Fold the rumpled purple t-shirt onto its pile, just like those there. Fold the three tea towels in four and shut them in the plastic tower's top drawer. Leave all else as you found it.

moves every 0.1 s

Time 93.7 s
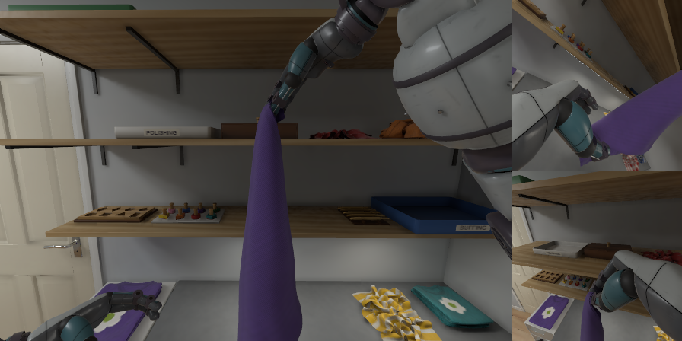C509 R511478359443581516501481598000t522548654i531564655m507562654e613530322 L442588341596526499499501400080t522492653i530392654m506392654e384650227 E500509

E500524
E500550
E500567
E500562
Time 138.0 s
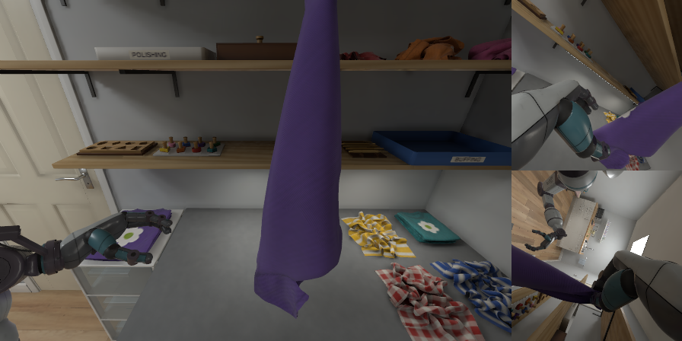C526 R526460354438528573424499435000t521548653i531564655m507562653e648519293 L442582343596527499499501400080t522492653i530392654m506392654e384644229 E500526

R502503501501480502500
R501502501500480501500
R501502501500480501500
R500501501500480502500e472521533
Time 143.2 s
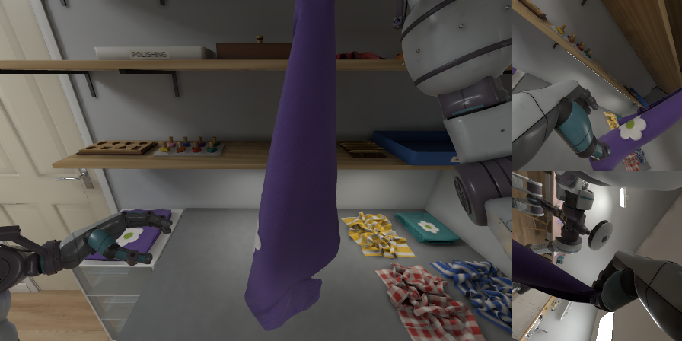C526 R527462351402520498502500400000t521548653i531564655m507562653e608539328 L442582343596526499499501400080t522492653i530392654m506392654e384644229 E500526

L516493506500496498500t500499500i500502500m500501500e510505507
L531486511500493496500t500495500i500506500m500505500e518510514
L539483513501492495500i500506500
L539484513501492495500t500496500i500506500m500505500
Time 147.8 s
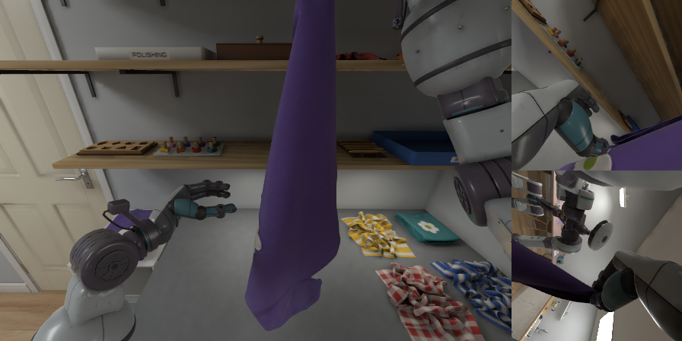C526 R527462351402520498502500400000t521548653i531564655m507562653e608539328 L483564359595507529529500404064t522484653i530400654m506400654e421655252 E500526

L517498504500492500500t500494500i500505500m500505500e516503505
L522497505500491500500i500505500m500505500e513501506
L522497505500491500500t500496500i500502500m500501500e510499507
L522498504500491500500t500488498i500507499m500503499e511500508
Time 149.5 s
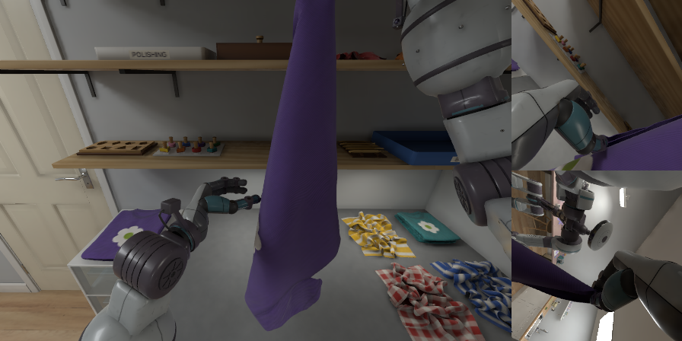C526 R527462351402520498502500400000t521548653i531564655m507562653e608539328 L495562363588507547548500412052t521478653i530406654m506406654e430656257 E500526

hold
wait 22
L505500502e498499504
L511500505e497497508
L513500506e496496509
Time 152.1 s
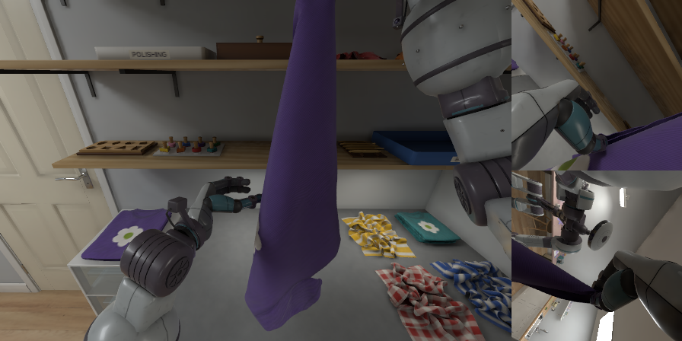C526 R527462351402520498502500400000t521548653i531564655m507562653e608539328 L498562364588507547548500412052t521478653i530406654m506406654e429655259 E500526

L512500506e496495510
L512500506e496496510
L512500506e496495510
L511499506e496495510
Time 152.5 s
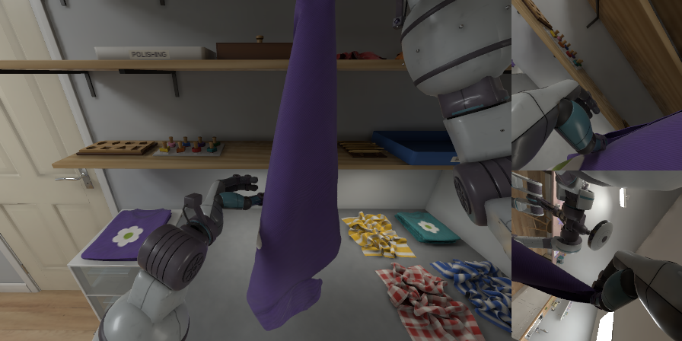C526 R527462351402520498502500400000t521548653i531564655m507562653e608539328 L503562367588507547548500412052t521478653i530406654m506406654e428653263 E500526

L512500506e496495510
L512501507e497495510
L512500506e497494511
L512500506e497494511
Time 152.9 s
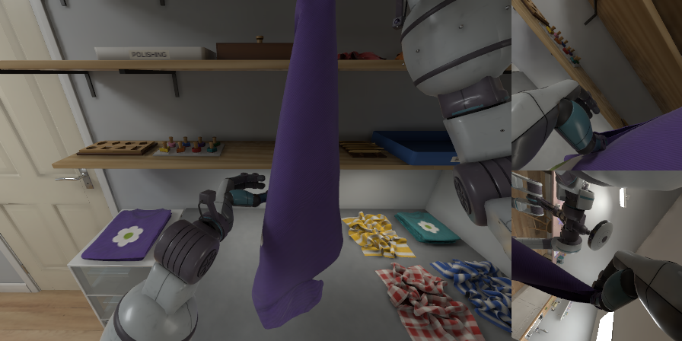C526 R527462351402520498502500400000t521548653i531564655m507562653e608539328 L509562370588507547548500412052t521478653i530406654m506406654e426651268 E500526

L511500506e498495510
L507499503e498496507
hold
hold
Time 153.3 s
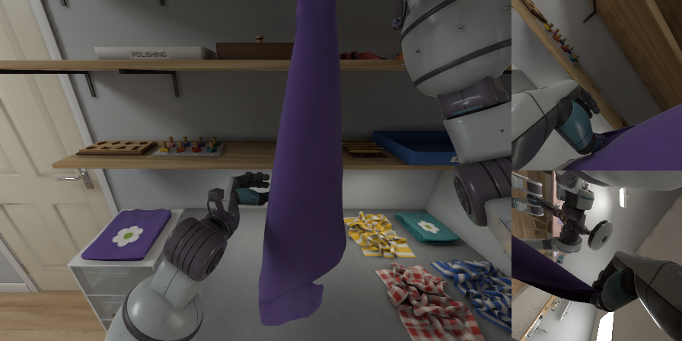C526 R527462351402520498502500400000t521548653i531564655m507562653e608539328 L511562371588507547548500412052t521478653i530406654m506406654e425650270 E500526

L500500500
hold
hold
L500500500
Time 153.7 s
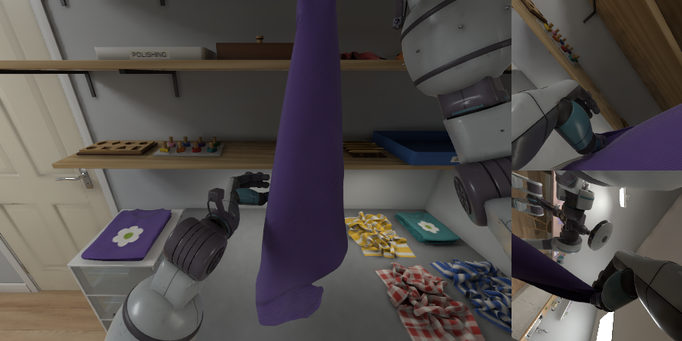C526 R527462351402520498502500400000t521548653i531564655m507562653e608539328 L511562371588507547547500412052t521478653i530406654m506406654e425650271 E500526

hold
hold
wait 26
L505500502
L510501504
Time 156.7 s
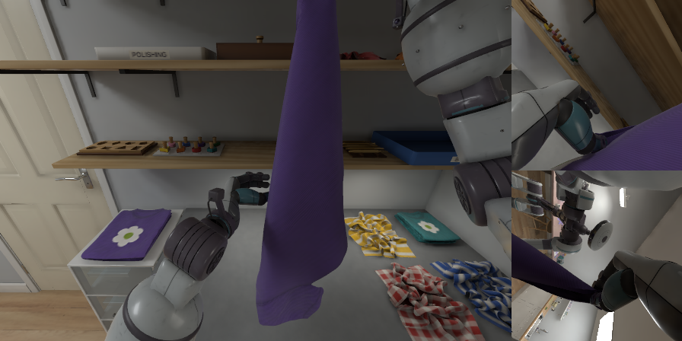C526 R527462351402520498502500400000t521548654i531564655m507562653e608539328 L512562372588507547547500412052t521478653i530406654m506406654e426650271 E500526

L512501505e505498507
L512501505e499495509
L509500507e495493511
L507500509e495493511
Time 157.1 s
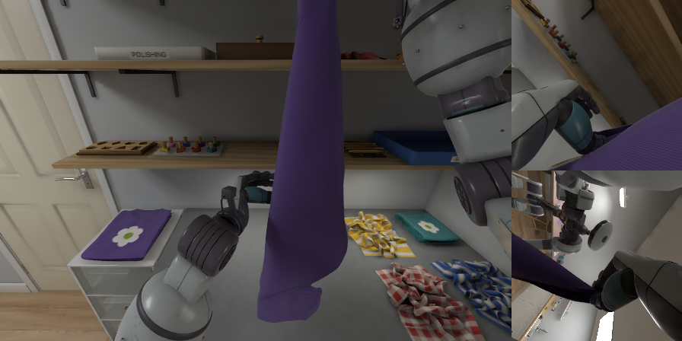C526 R527462351402520498502500400000t521548654i531564655m507562653e608539328 L516562374588507547547500412052t521478653i530406654m506406654e427648274 E500526

L506501510e498495509
L506501509e502497507
L504501506
hold
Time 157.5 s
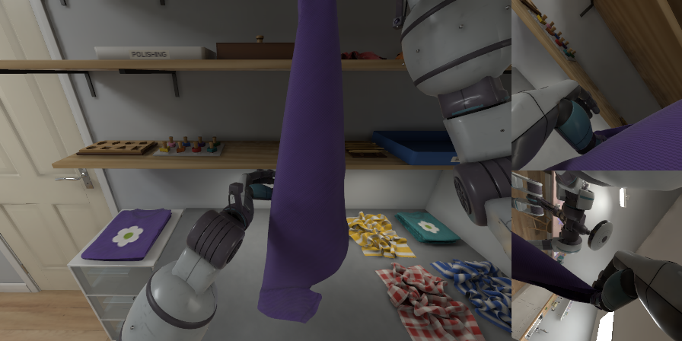C526 R527462351402520498502500400000t521548654i531564655m507562653e608539328 L519563378588507547547500412052t521478653i530406654m506406654e427646277 E500526

hold
hold
hold
hold
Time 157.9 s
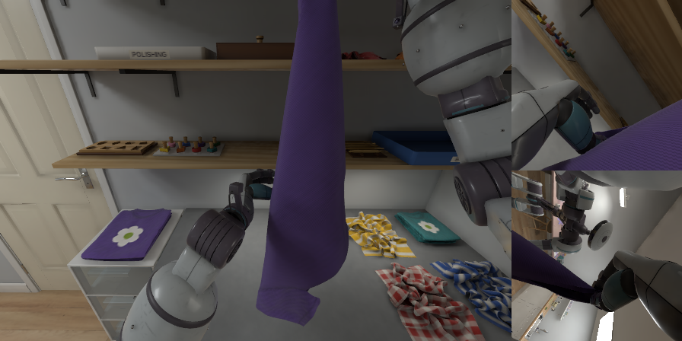C526 R527462351402520498502500400000t521548654i531564655m507562653e608539328 L519562378588507547547500412052t521478653i530406654m506406654e427646277 E500526

hold
hold
hold
L491504497500504500500
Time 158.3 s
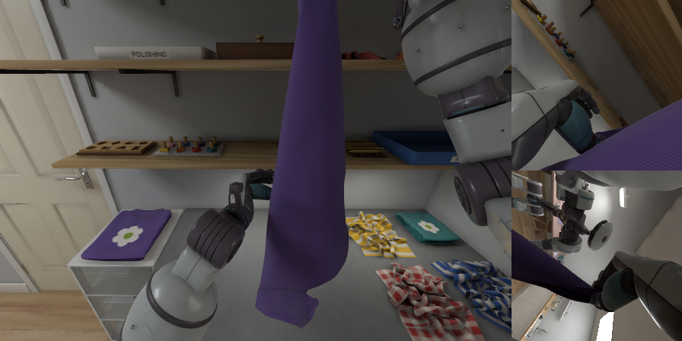C526 R527462351402520498502500400000t521548654i531564655m507562653e608539328 L519562378588507547547500412052t521478653i530406654m506406654e427646277 E500526

L482508495500507500500
L476510494500509500500
L475509493500509499500e449488488
L476509493500510500500e447484487
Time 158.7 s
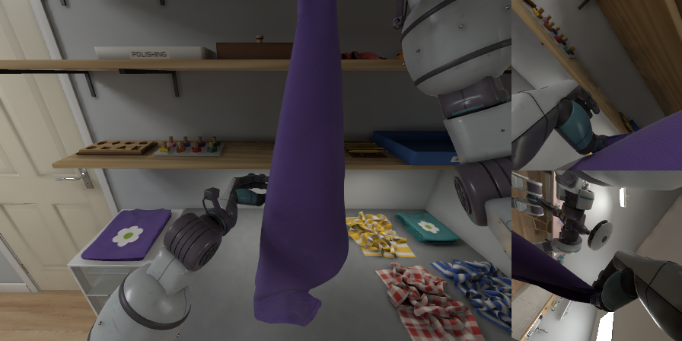C526 R527462351402520498502500400000t521548654i531564655m507562653e608539328 L511566375593507537537500407052t521478653i530405654m506406654e409643273 E500526

L478510494500510500500e449482487
L482512497500510500500e451479489
L486515499500511500500
L487515500500512500500
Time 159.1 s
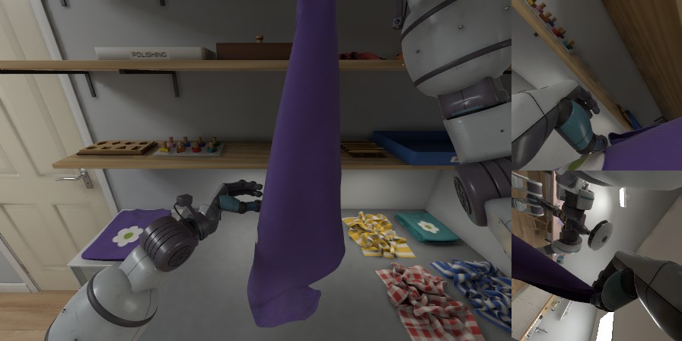C525 R527462351402520498502500400000t521548654i531564655m507562653e608539328 L503571372597507523523501403052t521478653i530405654m506406654e389635268 E500526

L487516500500512500500
L487516500500512500500
L488514501500511500500
L491509501
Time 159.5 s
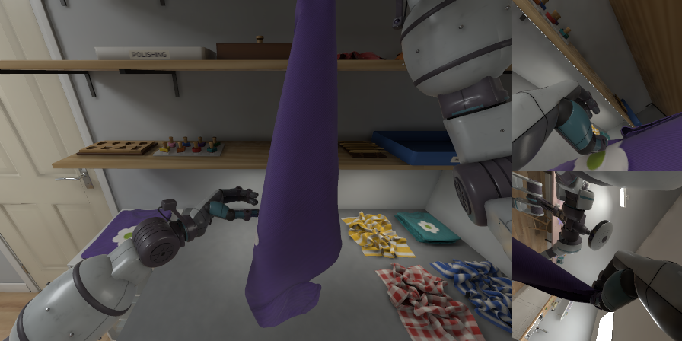C526 R527462351402520498502500400000t521548654i531564655m507562653e608539328 L498578372600507506506501400052t522478653i530405654m506406654e371620267 E500526

L496504501
hold
hold
hold
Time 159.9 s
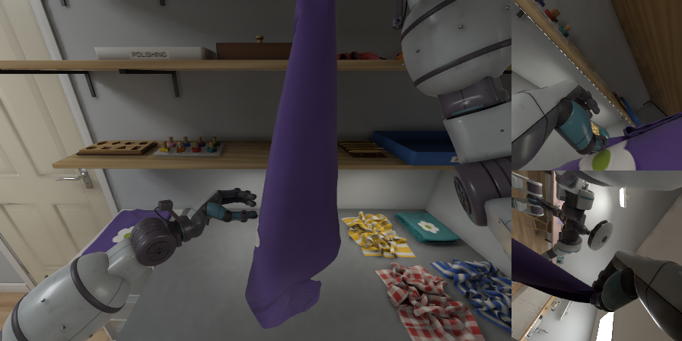C526 R527462351402520498502500400000t521548654i531564655m507562653e608539328 L497579372600507505505501400052t521478653i530405654m506406654e368618267 E500526

hold
hold
hold
hold
hold
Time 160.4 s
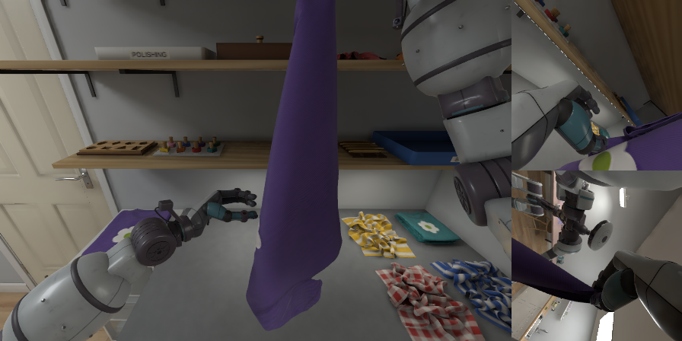C526 R527462351402520498502500400000t521548654i531564655m507562653e608539328 L497579372600507505505501400052t521478653i530405654m506406654e368618267 E500526

hold
hold
hold
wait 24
L508499498500502499500
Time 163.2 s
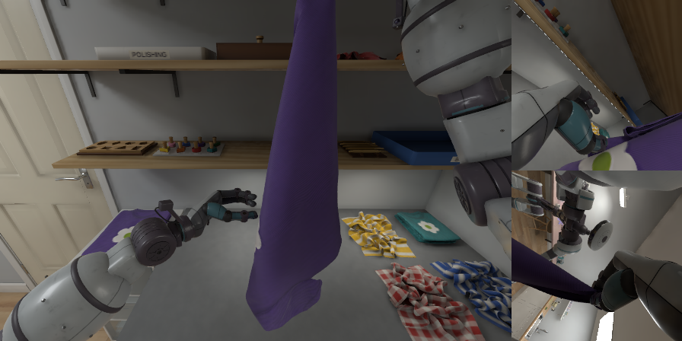C526 R527462351402520498502500400000t521548654i531564655m507562653e608539328 L498579372600507505505500400052t521478653i530405654m506406654e368618267 E500526

L516498497500503499500
L520498496500503500500
L519498496500503501500e508500512
L513497496
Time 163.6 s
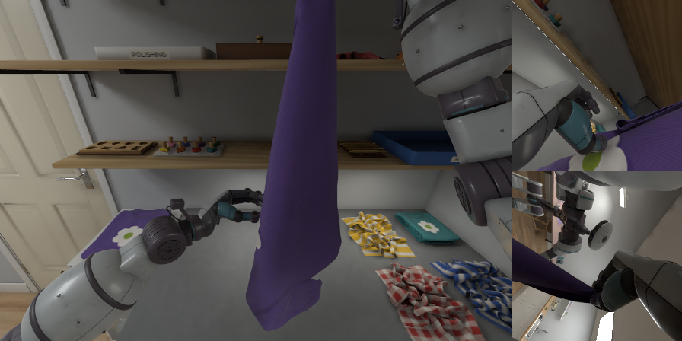C526 R527462351402520498502500400000t521548654i531564655m507562653e608539328 L506578370600507500500501400052t521478653i530405654m506406654e372619271 E500526

L505496496500501500500
L500497496
L499495496
L500492497
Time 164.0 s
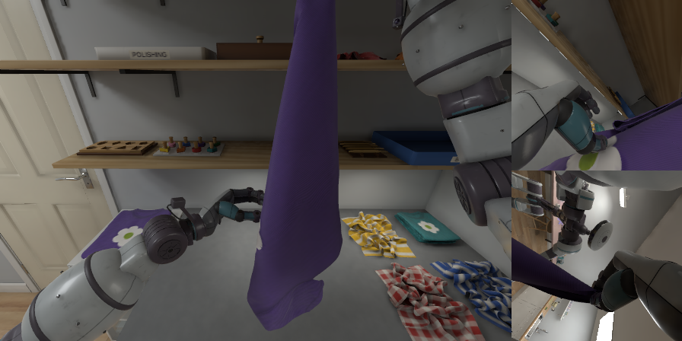C526 R527462351402520498502500400000t521548654i531564655m507562653e608539328 L506576368600507500500500400052t521478653i530405654m506406654e373619272 E500526

L501489499
L501487500
L501487500
L500486500
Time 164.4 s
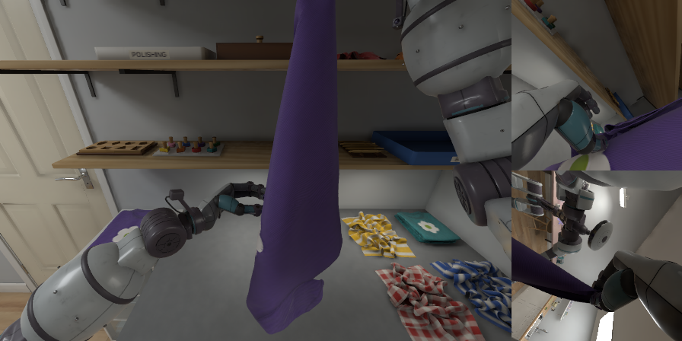C526 R527462351402520498502500400000t521548654i531564655m507562653e608539328 L507570368600507500499500400052t521478653i530405654m506406654e373618274 E500526

L500486500
L500486500
L500486500
L500487500
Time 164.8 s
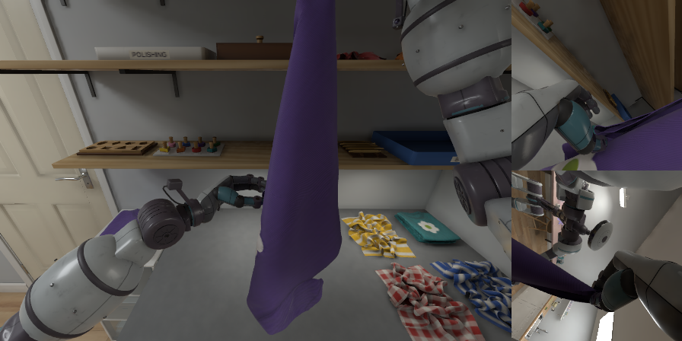C526 R527462351402520498502500400000t521548654i531564655m507562653e608539328 L506564368600507500500500400052t521478653i530405654m506406654e374617277 E500526

L501488500
L501492500
L500497500
hold
hold
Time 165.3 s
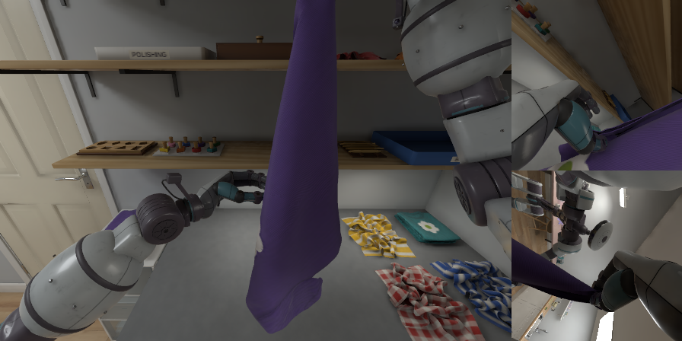C526 R527462351402520498502500400000t521548654i531564655m507562653e608539328 L507562368600507499499500400052t521478653i530405654m506406654e374616279 E500526

hold
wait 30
L502500500
L503500501
L504500501
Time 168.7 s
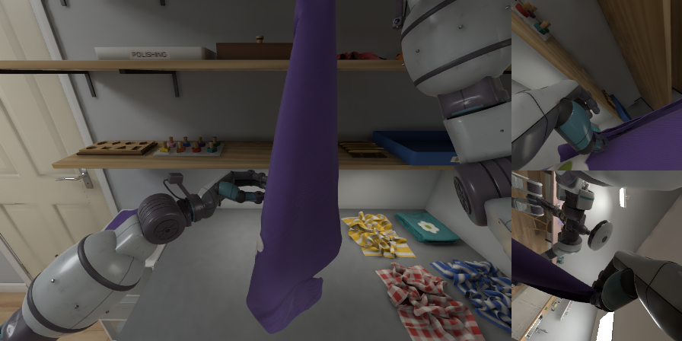C526 R527462351402520498502500400000t521548654i531564655m507562653e608539328 L507562369600507499499500400052t521478653i530405654m506406654e375616279 E500526

L504500501
L504501501
L503500500
L502500500
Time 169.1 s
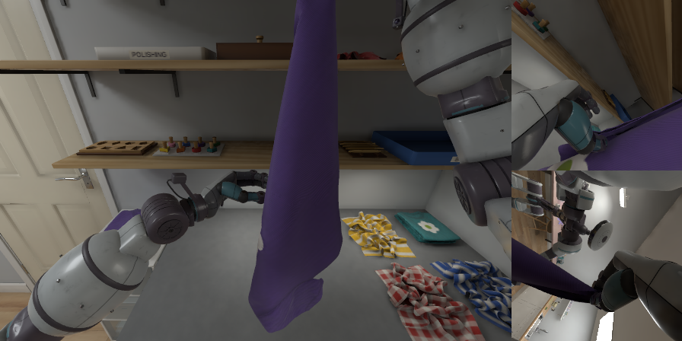C526 R527462351402520498502500400000t521548654i531564655m507562653e608539328 L509562369600507500499500400052t521478653i530405654m506406654e377617280 E500526

hold
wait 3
L501500499t500497500i500501501m500501501
L501500498t500494500i500504501m500504501
L500500497t500494500i500505500m500505500
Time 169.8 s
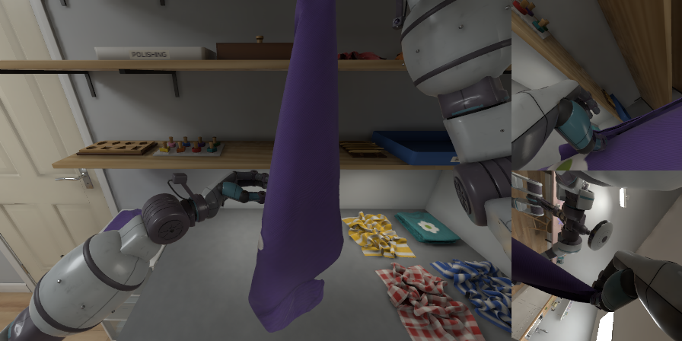C526 R527462351402520498502500400000t521548654i531563655m507562653e608539328 L509562368600507499499500400048t522475654i530407655m506407655e377617280 E500526

L500500497t500495500i500506500m500506500
L500500498t500496500i500507500m500506500
L501500498t500496500m500505500
L501500498t500496500i500507500m500506500
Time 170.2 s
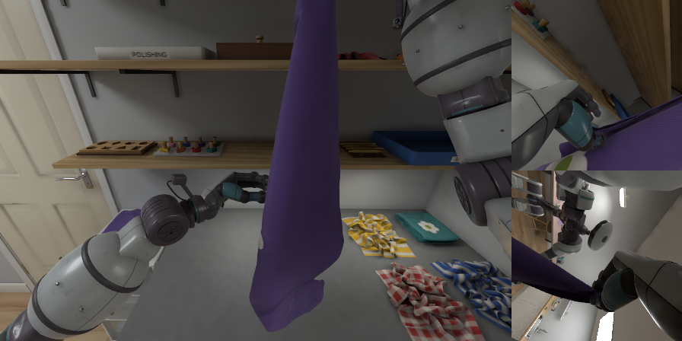C526 R527462351402520498502500400000t521548654i531563655m507562653e608539328 L509562367600507500499500400034t522469654i530415655m506415655e377618279 E500526

L501500497t500495500i500507500m500506500
L500500497t500495500i500507500m500506500
L500500497t499495500i500507500m500506500
L500500498t499495500i500507500m500506500
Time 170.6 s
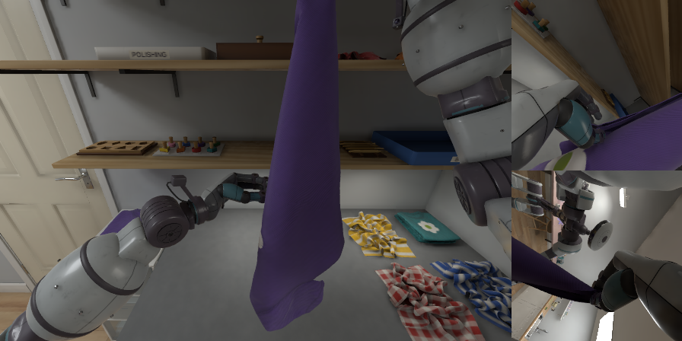C526 R527462351402520498502500400000t521548654i531563655m507562653e608539328 L510562366600507500500500400021t522464654i530423655m506422655e377618279 E500526

L501500498t500495500i500507500m500506500
L501500498t500494500i500507500m500506500
L500500497t500494499i500507499m500506499
L500500497t500494499i500508499m500506499
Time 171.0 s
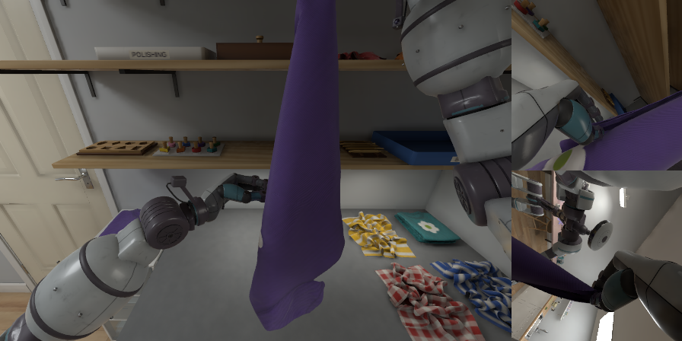C526 R527462351402520498502500400000t521548654i531563655m507562653e608539328 L510562365600507500499500400006t521457653i530432655m506430655e377619278 E500526

L500500498t500495500i500507499m500506500
L501500498
L501500498t500495500m500505500
Lt500493500i500504499m500505500
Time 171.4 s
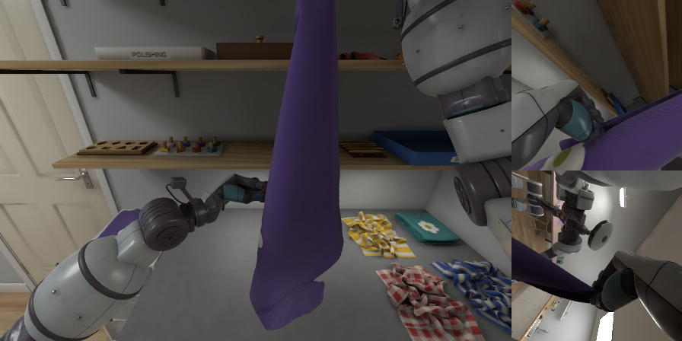C526 R527462351402520498502500400000t521548654i531563655m507562653e608539328 L510562364600507499499500400000t521455654i530435655m506436655e377619278 E500526

Lt501490497i499507497m500503498
Lt503475491i498519493m501508496
Lt505461483i498527488m501513493
Lt506458480i499530486m501514493
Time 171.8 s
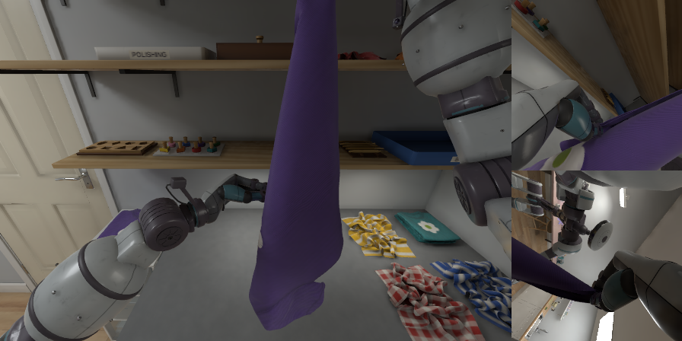C526 R527462351402520498502500400000t521548654i531563655m507562653e608539328 L510562364600507499499500400000t520454654i528437655m505439654e377619278 E500526

hold
hold
hold
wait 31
R502501499500501500500 L488491503500500503500
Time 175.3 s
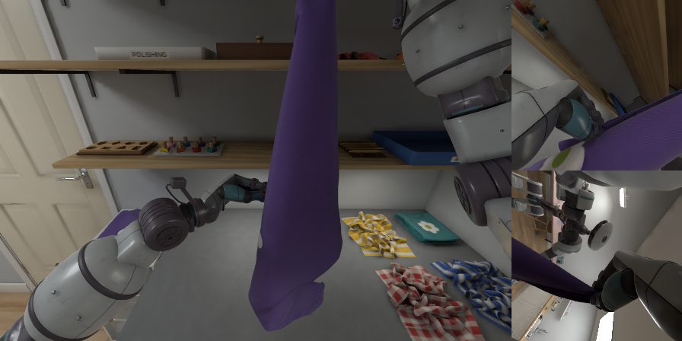C526 R527462351402520498502500400000t521548654i531563655m507562653e608539328 L510562364600507499499500400000t519452654i530438655m503439654e377619278 E500526

R503503498 L477483506500500506500
R504503497500502500500 L472478507500500507500e470461506
R503505497500502500500 L473480507500500507500
R504504497500502500500 L474478506500500507500
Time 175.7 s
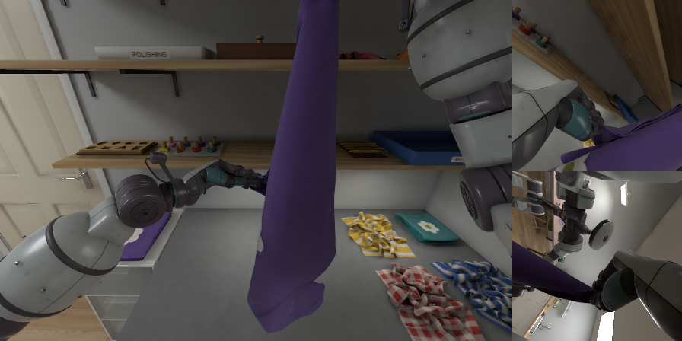C526 R528464350402520501499500400000t521548654i531563655m507562653e611541327 L498553367599517500500500400000t519452654i530438655m503439654e367605280 E500526

R505503497500502500500 L476477505500500507500
R505503497500502500500 L478476502500501507500
R505503497 L480476499500501507500
R505503497 L481475497500500507500
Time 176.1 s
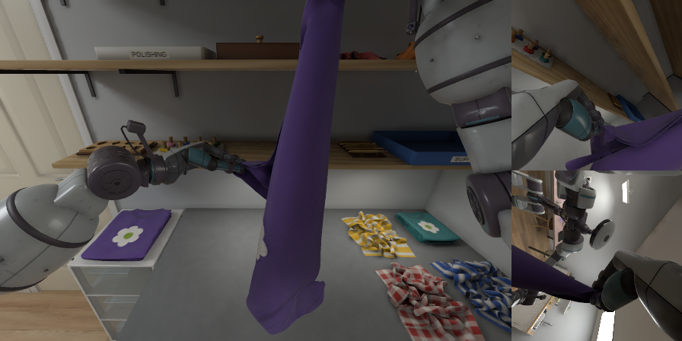C526 R530465349402520503497500400000t521548654i531563655m507562653e614543326 L489544368596527499499500400000t519452654i530438655m503439654e359593281 E500526

R505503497500501500500 L482474496500500507500
R505504498e509502495 L483474495501500507500
R505503497500501500500 L484473495501500507500
R505503497 L484473495500500507500
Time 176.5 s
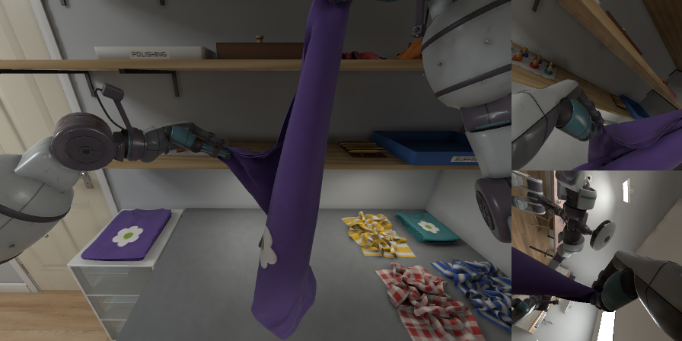C526 R532467348402520504495500400000t521548654i531563655m507562653e617544324 L482533365593536500500501400000t519452654i530438655m503439654e355582282 E500526

R505502497500501500500 L484473494500501507500
R505503498 L483474494500501507500
R505503497500501500500 L483474495500500507500
R505504497 L484473495500500507500
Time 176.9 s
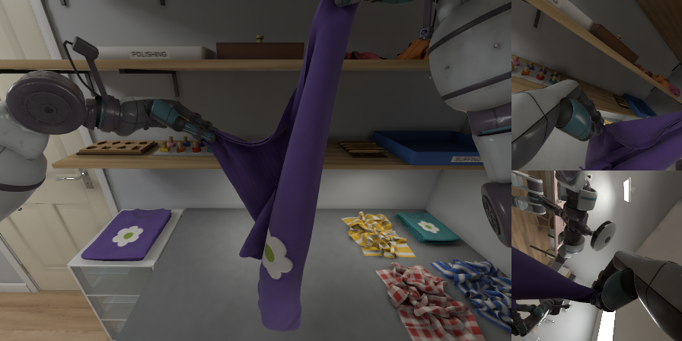C526 R535468347402520506494500400000t521548654i531563655m507562653e619546322 L474522363589545500500500400000t519452654i530438655m503439654e352572283 E500526

R505504497500501500500 L485473494500500507500e496475503
R506504497e503505498 L486473493500500507500
R507504497500501500500e500508500 L486472492500500507500
R507505498e498511501 L488472492500500505500
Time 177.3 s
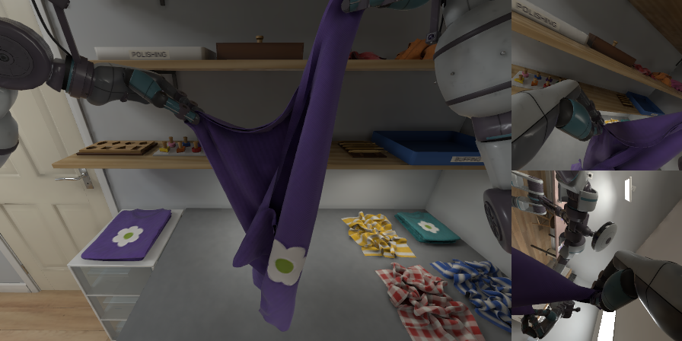C525 R537470346402520507492500400000t521548654i531563655m507562653e620549322 L468511360584554500500500400000t519452654i530438655m503439654e351562285 E500526

R507505497500501500500e499509500 L490470492500500503500
R508506497500501500500e503508497 L491470490500501503500
R509507497500501499500e506507495 L492469489500501503500
R510506497500501500500 L493469488500500503500
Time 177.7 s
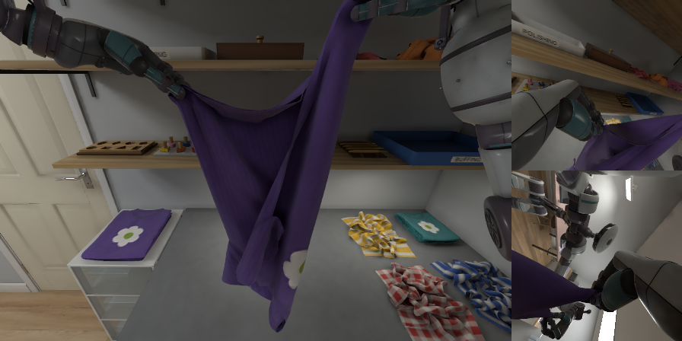C526 R541473345402520509491500400000t521548654i531563655m507562653e622553321 L464499356582557499499500400000t519452654i530438655m503439654e352555288 E500526

R510506497500501500500 L494469489500500503500
R509507497500501500500 L494469489500500503500
R509507497500501500500 L494469489500500503500
R509507498500502500500 L493469489500500503500
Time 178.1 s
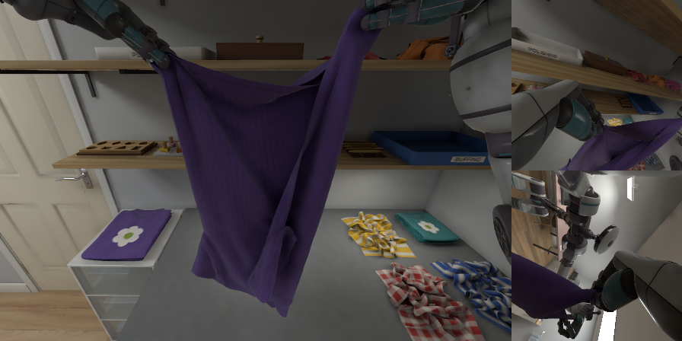C526 R545476344403520511489500401000t521548654i531563655m507562653e625556318 L462486351580560500500500400000t519452654i530438655m503439654e354546291 E500526

R509506497 L493471489
R506504498 L496481492500500501500
hold
hold
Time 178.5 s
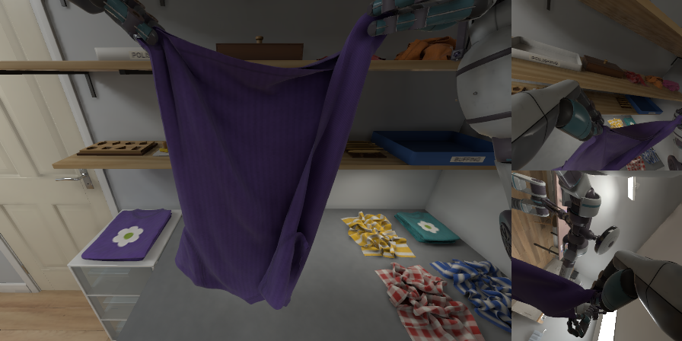C525 R547477343403520512488500401000t521548654i531563655m507562653e627558317 L460479348579562500500500400000t519452654i530438655m503439654e355540293 E500526

hold
hold
hold
R501499498
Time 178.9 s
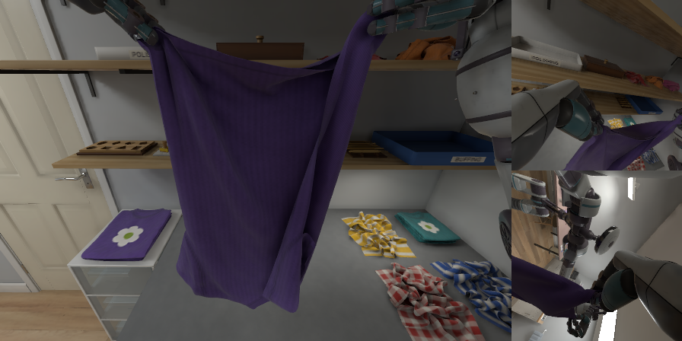C526 R547477343403520512488500401000t521548654i531563655m507562653e627558316 L460479348579562500500500400000t519452654i530438655m503439654e355540293 E500526

hold
hold
R500500500
hold
hold
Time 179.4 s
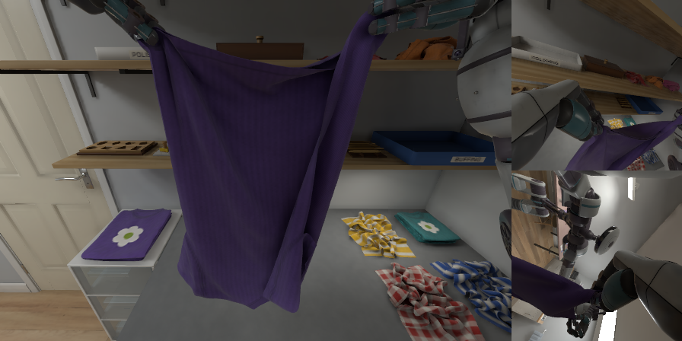C526 R547477343403520512488500401000t521548654i531563655m507562653e627558316 L460479348579562500500500400000t519452654i530438655m503439654e355540293 E500526

hold
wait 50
R502506490500501500500 L496505489502504502500
R503512480500502500500e516513485 L493511477503509503500
R503514475500502500500 L491514470504510503500
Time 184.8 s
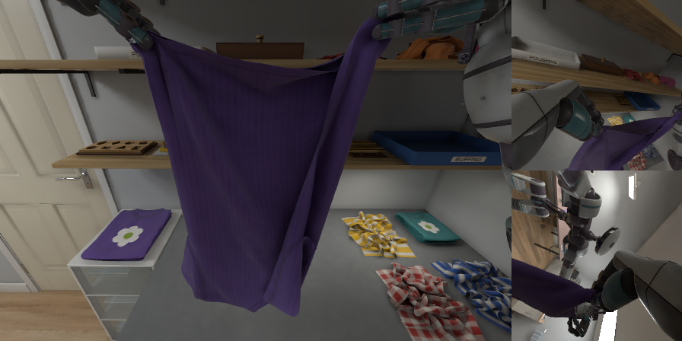C526 R547480339403520514486500401000t521548654i531563655m507562653e630560313 L459482344577564496494502400000t519452654i530438655m503439654e353542290 E500526

R503513474500501500500e509520489 L492512469504510502500
R503516476500501500500e501525494 L492514471504511502500
R503517479500501500500e503524491 L491516475503511503500
R502518482500501500500 L492518478503511503500
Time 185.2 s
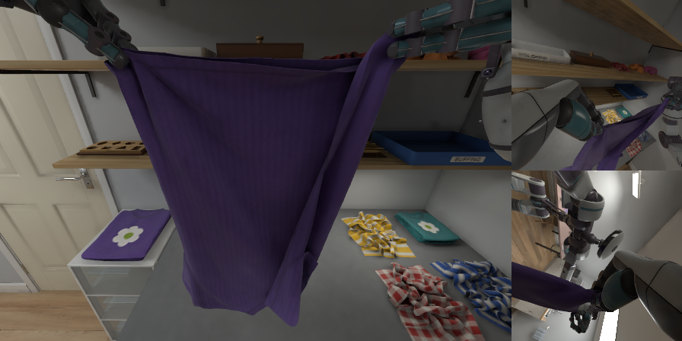C525 R549486329403520516483500401000t521548654i531563655m507562653e633569309 L455488331574567490479508402000t519451653i530438655m503439654e348548282 E500526

R503521483499501500500 L494520479503510503500
R503525485496501500500 L496524482503508502500
R502527488494501499500e503528485 L497526487502507501500
R500531492493501499500e496534489 L498530492502506501500
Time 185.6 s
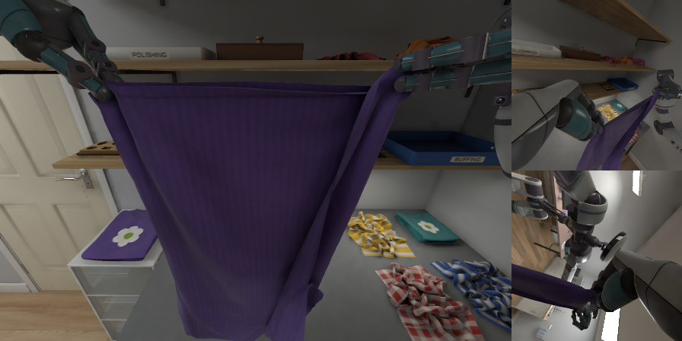C525 R550496323404521518481496402000t521548654i531563655m507562653e637580302 L453498324570570485468512406000t519451653i530438655m503439654e343555273 E500526

R499534496493502500500e498535485 L498533496502506501500e490516476
R499536498492502500500e504532479 L499535498501505501500
R501535497492502499500e507527475 L500533497502505500500
R501536496493502499500e506525473 L501534496502505500500
